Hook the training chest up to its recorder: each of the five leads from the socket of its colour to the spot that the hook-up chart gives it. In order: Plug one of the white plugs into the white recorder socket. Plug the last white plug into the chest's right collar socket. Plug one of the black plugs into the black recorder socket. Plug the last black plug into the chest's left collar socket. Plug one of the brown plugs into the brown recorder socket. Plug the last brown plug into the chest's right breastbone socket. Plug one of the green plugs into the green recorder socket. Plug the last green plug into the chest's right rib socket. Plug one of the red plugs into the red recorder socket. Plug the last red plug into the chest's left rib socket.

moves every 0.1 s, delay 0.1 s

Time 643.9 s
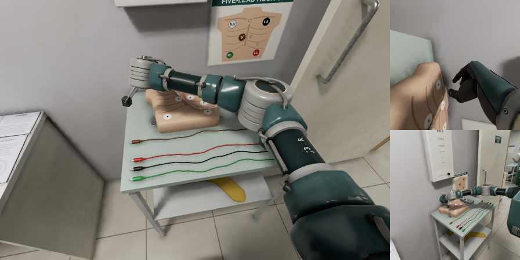C550 R465604398541576550436485575009t515530624i515564625m506543575r490540566l479539560e536566320 E490550

R505493502497520523500
R506496502497520523500
R506497502497520523500
R507498503497520523500
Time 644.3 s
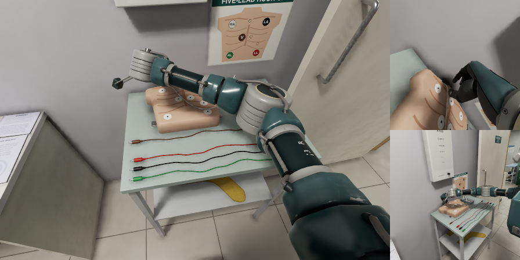C550 R467602399525590537468472590009t515530624i515564625m506543575r490540566l479539560e537569320 E490550

R508499503497520523500
R507500502497520523500e501507499
R507501502497520523500
R507501502497520523500
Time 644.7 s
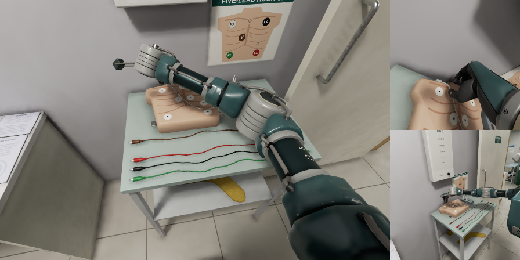C550 R469602400502596528506471596009t515530624i515564625m506543575r490540566l479539560e538573319 E490550

R507502502496520523500
R506501502496520523500
R506502501497520522500
R506503501498517519500
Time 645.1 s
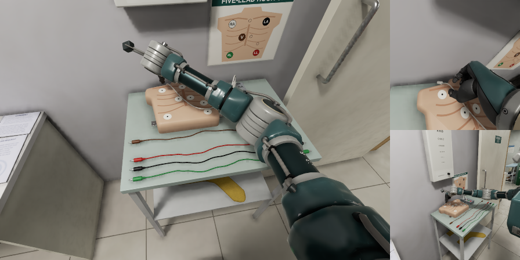C550 R471603401477594527541485590009t515530624i515564625m506543575r490540566l479539560e538578317 E490550

R505503501498513515500
R505502501499508510500
R505502501499505505500
R504502501500502502500
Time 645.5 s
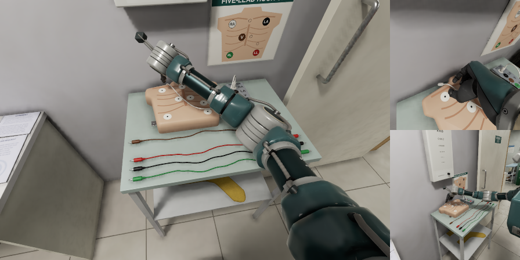C550 R473604402462587530560499580009t515530624i515564625m506543575r490540566l479539560e539582316 E490550

R502501500
hold
R499499499
hold
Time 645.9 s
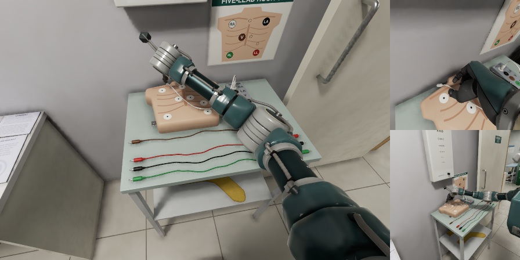C550 R474605403461587531562500579009t515530624i515564625m506543575r490540566l479539560e540583316 E490550

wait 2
R498503500500505500500e494497501
R498508502500510500500
R497510503500512499500
R497510503500511499500
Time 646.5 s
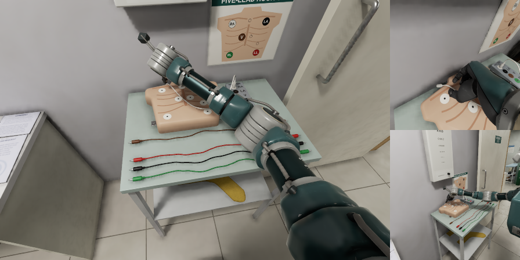C550 R474606404463587533567500574009t515530624i515564625m506543575r490540566l479539560e538582316 E490550

R497510502500507500500
R499511500
R501510499
R500507498t500503500i500499500
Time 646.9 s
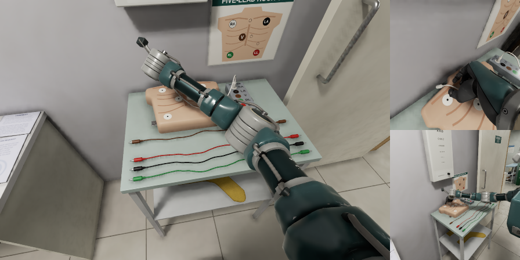C550 R474611405467587537574500567009t515530624i515564625m506543575r490540566l479539560e533583315 E490550

R499504499t500505500i500497500
R499502499t500505500i500497500
Rt500505500i500496500
Rt500504500i500496500
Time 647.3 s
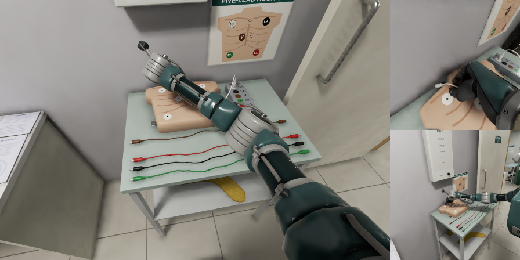C550 R474613405467587537574500567004t515534624i515561625m506543575r490540566l479539560e532584315 E490550

Rt500504500i500496500
Rt500504500i500496500
Rt500504500i500496500
Rt500505500i501495500
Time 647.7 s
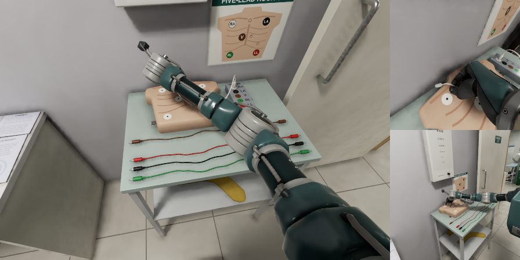C550 R474613405467587537574500567000t515538624i516557625m506543575r490540566l479539560e533584315 E490550

Rt500506500i501495500
Rt500507499i501494499
Ri501493498
Rt500506498i501495498
